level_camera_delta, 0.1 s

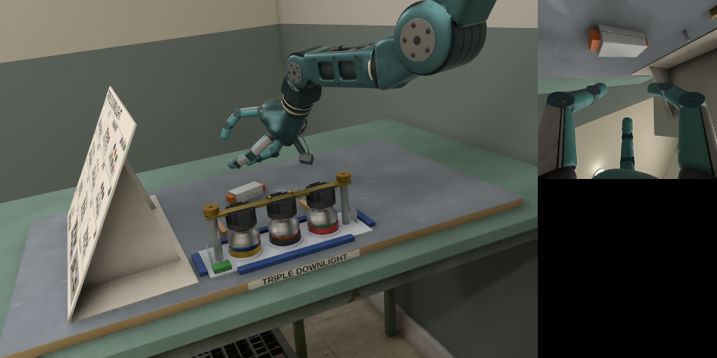R -97 288 920, -83 52 19, -53 -64 -56, 68, tips 0 -42 153, 37 21 152, -37 21 152. Base. Camera 1219, -4 36 93, 99 11 0

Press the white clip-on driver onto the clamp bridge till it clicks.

R499506496515472482501t500500500i500500500m500500500 B500500500
